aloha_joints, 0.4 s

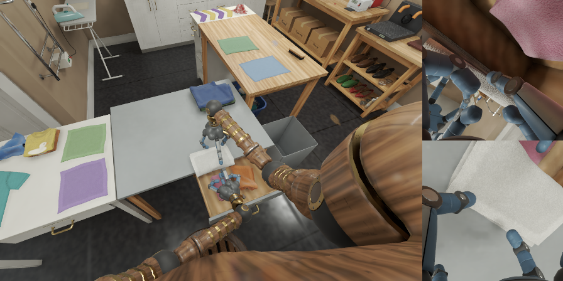R joints 42 26 -59 86 26 -107 -64, 628 -241 869, -14 2 -99, 12 99 0, 74, tips 0 -47 179, 146 0 158, 0 47 179, -145 0 159. L joints -68 10 -9 59 -70 -71 103, 470 -222 773, 92 2 -40, -40 4 -92, 15, tips 0 0 179, 34 0 132, 0 -35 132, -34 0 132. Torso joints 534. Base. Head -20 56. Camera 102 -27 1766, 52 -19 -83, -34 -94 0
[-1.181, 0.174, -0.158, 1.022, -1.222, -1.233, 1.797, 0.08, 0.000, 0.000, 0.179, 0.034, 0.000, 0.132, 0.000, -0.035, 0.132, -0.034, 0.000, 0.132, 0.726, 0.458, -1.025, 1.501, 0.452, -1.860, -1.121, 0.38, 0.000, -0.047, 0.179, 0.146, 0.000, 0.158, 0.000, 0.047, 0.179, -0.145, 0.000, 0.159, 0.534, 0.000, 0.000, 0.000, -0.348, 0.977]

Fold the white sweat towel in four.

[-1.180, 0.179, -0.158, 1.010, -1.220, -1.226, 1.801, 0.08, 0.000, 0.000, 0.179, 0.034, 0.000, 0.132, 0.000, -0.035, 0.132, -0.034, 0.000, 0.132, 0.686, 0.442, -1.029, 1.451, 0.440, -1.803, -1.101, 0.38, 0.000, -0.047, 0.179, 0.146, 0.000, 0.158, 0.000, 0.047, 0.179, -0.146, 0.000, 0.157, 0.534, 0.000, 0.000, 0.000, -0.346, 0.977]
